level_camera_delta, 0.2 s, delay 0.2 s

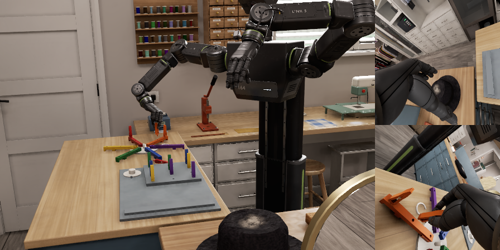R -167 468 1856, -3 96 -27, 84 -12 -52, 2, tips 13 28 104, 14 48 105, 5 37 53, -9 35 47, -18 35 43. L 142 162 1121, 0 100 0, 63 0 77, 81, tips 13 10 103, 18 -89 104, 3 -90 105, -11 -90 102, -24 -88 86. Base. Camera 557, -1 24 97, 100 4 0

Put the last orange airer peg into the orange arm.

R501502500501500500498t501512496i502489496m500500500r500500500l500500500 L501500500 B500500500
